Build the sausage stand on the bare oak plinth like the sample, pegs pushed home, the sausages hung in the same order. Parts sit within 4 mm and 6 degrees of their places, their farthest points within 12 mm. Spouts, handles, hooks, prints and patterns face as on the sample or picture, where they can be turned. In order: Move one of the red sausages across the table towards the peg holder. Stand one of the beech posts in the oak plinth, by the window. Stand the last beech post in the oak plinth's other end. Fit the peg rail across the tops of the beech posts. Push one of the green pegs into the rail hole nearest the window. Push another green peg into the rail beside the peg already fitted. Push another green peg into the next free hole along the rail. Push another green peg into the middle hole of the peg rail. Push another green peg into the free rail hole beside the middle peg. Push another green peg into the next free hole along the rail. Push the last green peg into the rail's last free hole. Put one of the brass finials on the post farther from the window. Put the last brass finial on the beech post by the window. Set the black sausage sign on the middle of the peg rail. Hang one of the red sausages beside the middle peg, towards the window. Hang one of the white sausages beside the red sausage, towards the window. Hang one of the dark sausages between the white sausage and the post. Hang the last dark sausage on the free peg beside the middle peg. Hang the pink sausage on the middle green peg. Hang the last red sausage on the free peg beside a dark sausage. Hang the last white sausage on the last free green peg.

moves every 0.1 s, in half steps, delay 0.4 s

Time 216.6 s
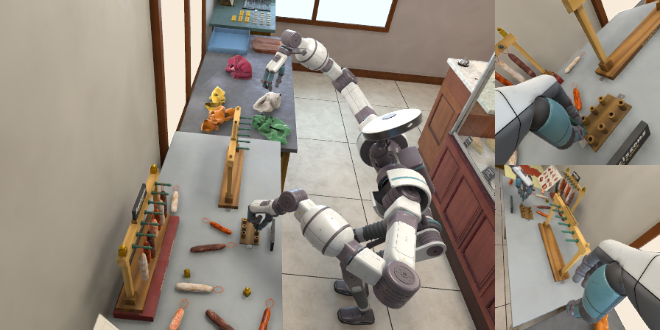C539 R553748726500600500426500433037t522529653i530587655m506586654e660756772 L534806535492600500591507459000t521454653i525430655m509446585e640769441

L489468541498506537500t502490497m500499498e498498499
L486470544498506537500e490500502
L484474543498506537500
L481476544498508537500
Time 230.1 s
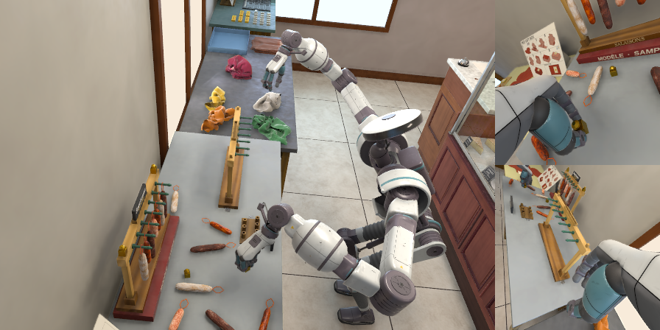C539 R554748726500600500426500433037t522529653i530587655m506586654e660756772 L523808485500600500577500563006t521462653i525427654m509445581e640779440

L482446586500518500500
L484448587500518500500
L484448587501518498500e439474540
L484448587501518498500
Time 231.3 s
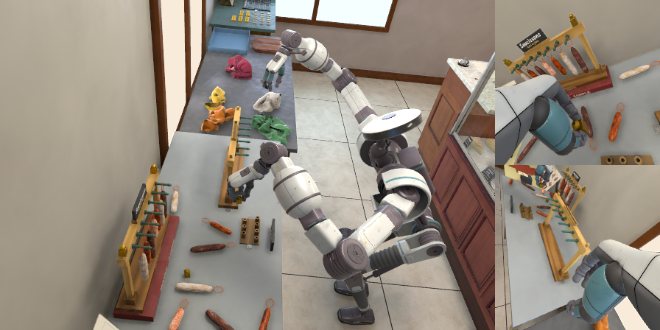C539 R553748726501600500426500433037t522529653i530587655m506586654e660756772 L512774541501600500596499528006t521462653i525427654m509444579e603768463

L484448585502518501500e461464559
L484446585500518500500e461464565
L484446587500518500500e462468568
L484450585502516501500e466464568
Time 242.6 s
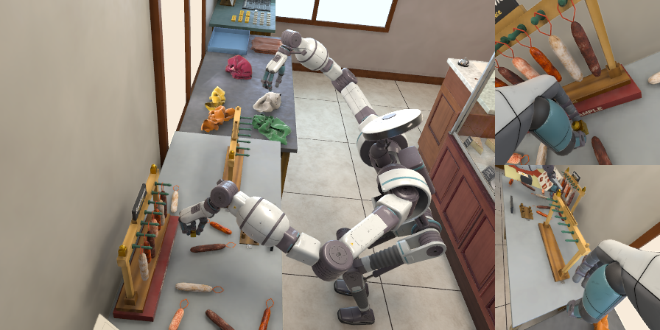C539 R554748726500600500426500433037t522529653i530587655m506586654e660756772 L470801519501600504599499516006t520463653i524427655m508445580e595779470

L511458595503506499500e470480541
L511456594503504499500e472480542
L513460594503504499500e471478544
L515460595503504499500
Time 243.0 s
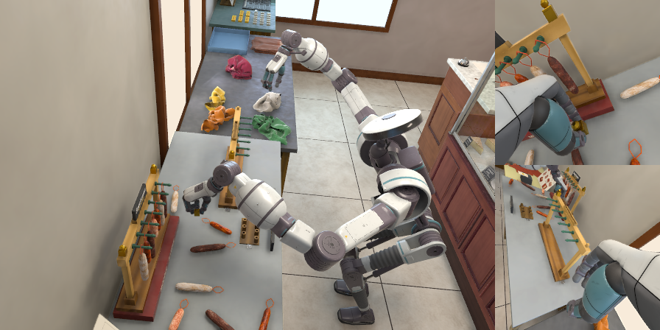C539 R553748726501600500426500433037t522529653i530587655m506586654e660756772 L471792539501600506599498512006t520463653i524427655m508445580e589776477

L515460595501504498500
L516458594500504500500
L516460594e476472551
L518462594500502500500e477470553
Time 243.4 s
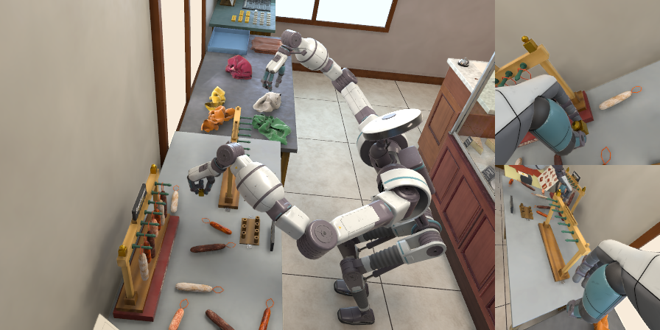C539 R553748726501600500426500433037t522529653i530587655m506586654e660756772 L474784560502600508600497508006t520463653i524427655m508445580e583771486

L518460594503504499500e475472559
L520464595e477476560
L520464595500502500500e476472566
L520462598e479470569
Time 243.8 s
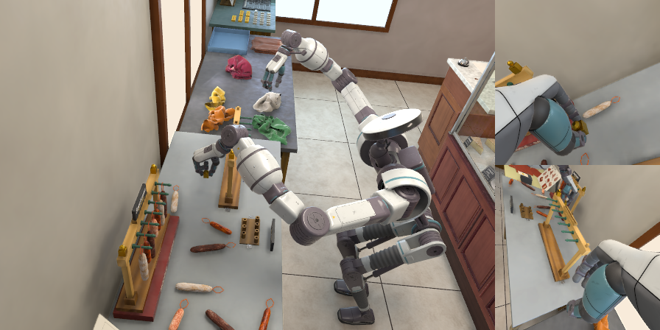C539 R553748726501600500426500433037t522529653i530587655m506586654e660756772 L478775580502600508600497506006t520463653i524427655m508445580e577766497

L521464596t505478493i504522491m500499499e480466570
Re502498501 L521460596500502500500
L522468594
L524464595500502500500
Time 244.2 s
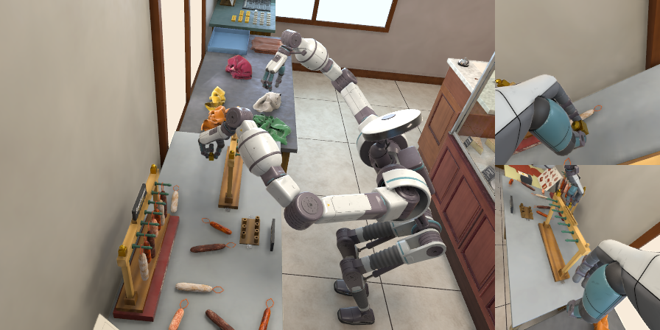C539 R553748726501600500426501433037t522529653i530587655m506586654e660756772 L482768600503600508600497504006t520463653i524427655m508445580e572760510

L526472596498502499500
L526468596497502501500
L528470597497502501500
L528474595499504502500
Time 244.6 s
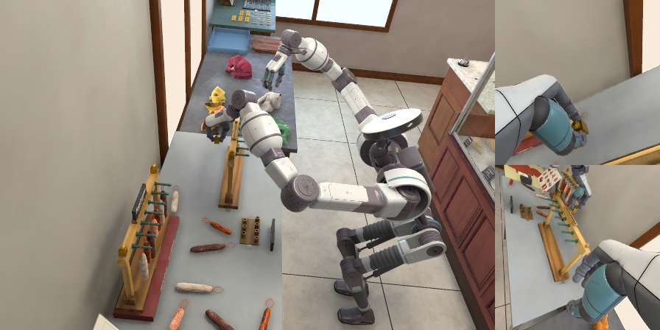C539 R554748726500600500426500433037t522529653i530587655m506586654e660756772 L487760620503600508600497504007t521463653i524428655m508444579e568753525

L530474596499504502500e504468581
L530478596496504503500e508468581
L534478598496504503500e510468587
L534478598496504503500e515476582
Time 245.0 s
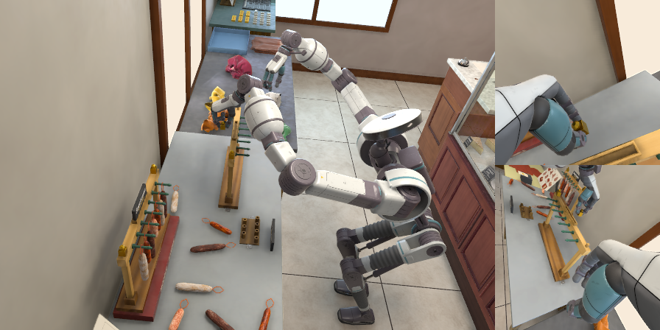C539 R553748727501600500426500433037t522529653i530587655m506586654e660756772 L492754640503600506600497502007t521463653i524428655m508444579e567748543

L537482597496504503500e518474584
L537484597496504503500e529452580
L537488595496504503500e539436571
L535490587496504503500e544436567
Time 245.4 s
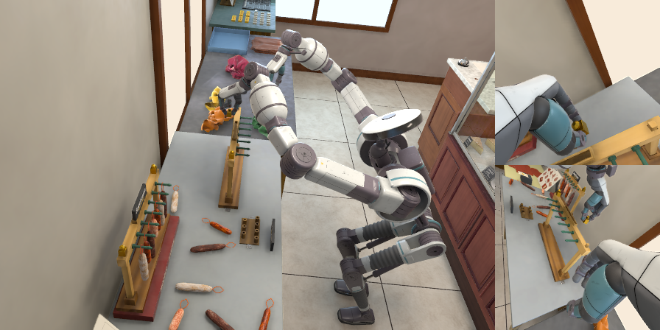C539 R553748726500600500426500433037t522529653i530587655m506586654e660756772 L498749658502600504600498499007t521463653i524428655m508444579e569741560

L527504566499504502500e530460549
L515518543
L505526518500502500500
L498522504
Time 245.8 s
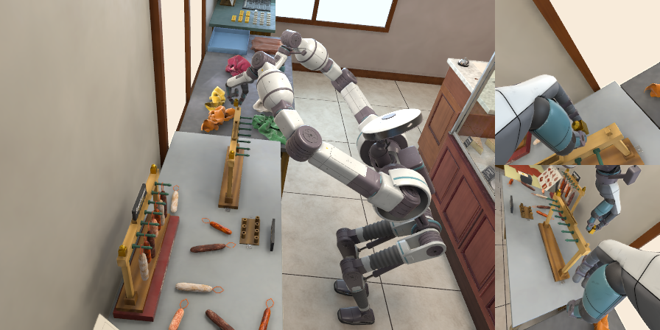C539 R553748727501600500426501433037t522529653i530587655m506586654e660756772 L506746678501600501600499497007t521463653i524428655m508444579e575732577

L498512499
hold
hold
hold
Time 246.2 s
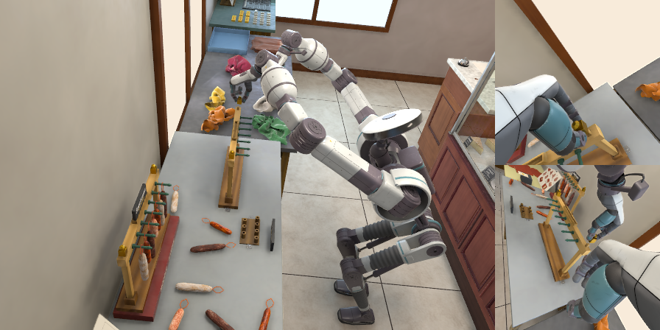C539 R553748727500600500426500433037t522529653i530587655m506586654e660756772 L510749689500600499600500494007t521463653i524428655m508444579e579728585

L499500497502498501500
L499502497502496501500
L496504498501494503500
L498508499499492502500
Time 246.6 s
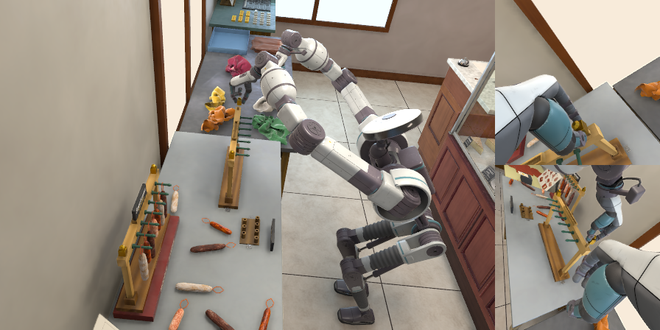C539 R554748727500600500426500433037t522529653i530587655m506586654e660756772 L510750689500600499600500494007t521463653i524428655m508444579e578729585

L498512499499492502500
L498514499
L498516499
L500514500500498500500
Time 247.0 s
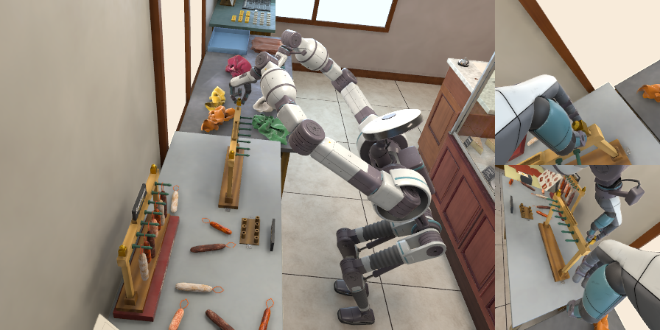C539 R553748726500600500426500433037t522529653i530587655m506586654e660756772 L509751688499600500600501498007t521463653i524428655m508444579e578729584

L500510500
L502508501
hold
hold
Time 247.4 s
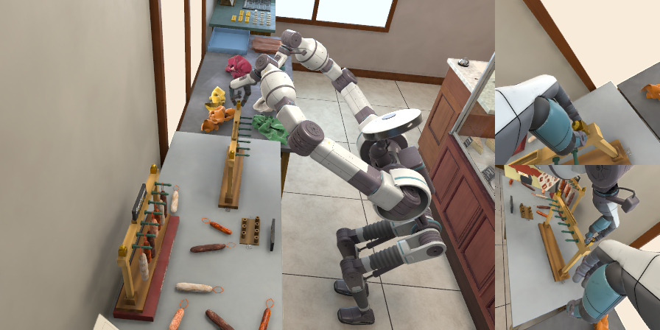C539 R553748726500600500426500433037t522529653i530587655m506586654e660756772 L509754688499600500600501501007t521463653i524428655m508444579e577730584

hold
L500508500
L500512500
L499518502498502499500
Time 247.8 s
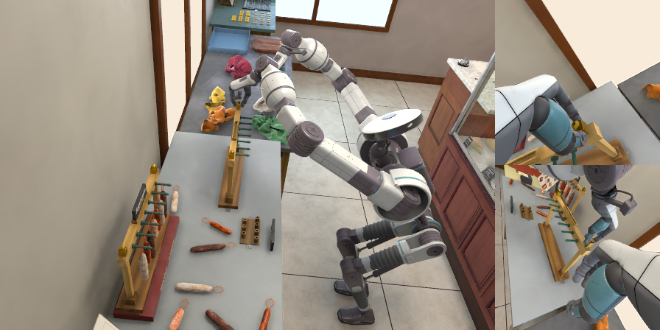C539 R554748726500600500426500433037t522529653i530587655m506586654e660756772 L509755688498600500600502501007t521463653i524427655m508444579e577731584

L499524502
L501526503498502499500
L499526502498502499500
L500520500
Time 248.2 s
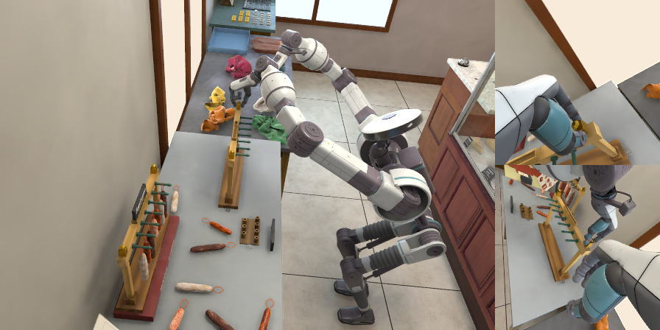C539 R554748726500600500426500433037t522529653i530587655m506586654e660756772 L509755688498600500600502501006t521463653i524427655m508444579e577731584

L500518500
L499518502
hold
hold
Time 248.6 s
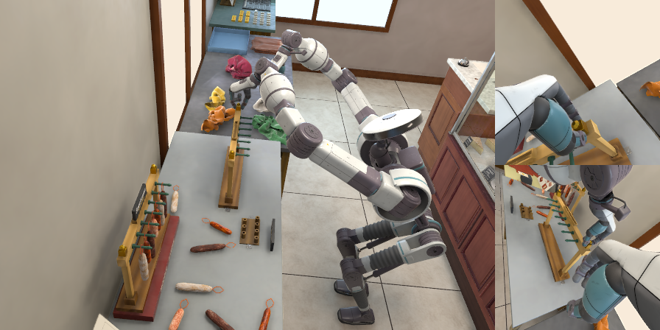C539 R554748726500600500426500433037t522529653i530587655m506586654e660756772 L509758688498600499600502500006t521463653i524427655m508444579e576733583

Lt502489497i502511496
L499514502t500499500i500500501
L499510502t500501500i500499500
L499504502
L500498500t500501500i500500499e504488500
Li500499500e504488500
L503496499t500504500i499495500m500500501
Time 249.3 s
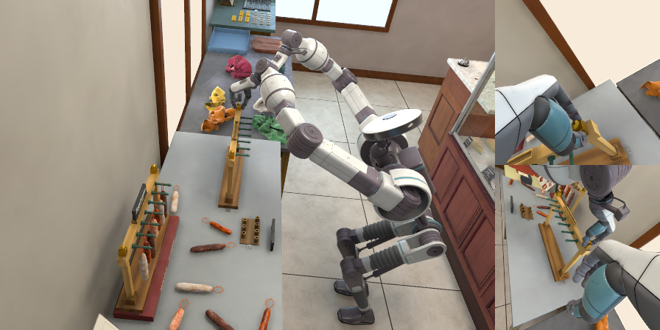C539 R554748726500600500426500433037t522529653i530587655m506586654e660756772 L509758688498600499600502500008t521464653i524426655m508444579e576733583

L500498500t500509500i498487500m500499504
L500490500t500507500i498487499m500502508
L500482500t500503501i499493500m500502510
L500466500t501499500i500499500m500501506
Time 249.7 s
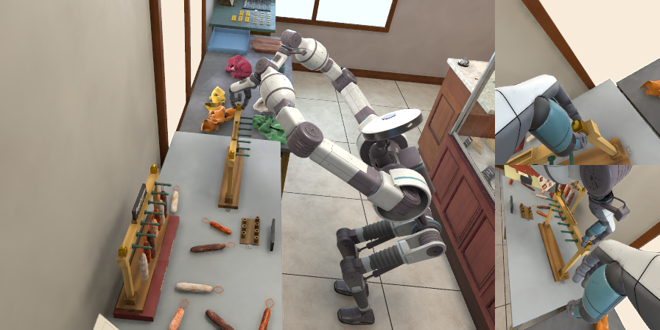C539 R553748726501600500426500433037t522529653i530587655m506586654e660756772 L509758688499600499600501500011t521465653i524425655m508444579e577731583

L500456500t500498500m500499504
L500460500m500500503
L500474500t500499500m500500504
L500488500m500500502
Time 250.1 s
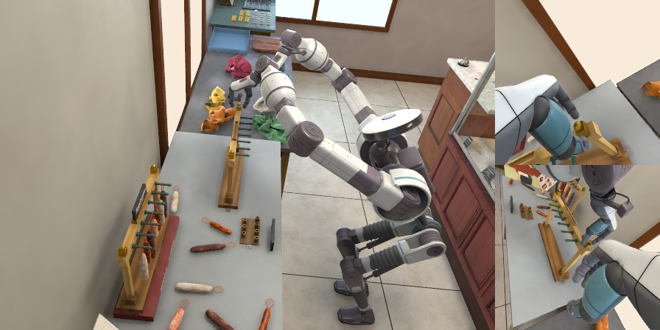C539 R553748726501600500426500433037t522529653i530587655m506586654e660756772 L509756688499600499600501500023t521472653i522412655m509446588e577731584

Lm500500502
hold
hold
hold
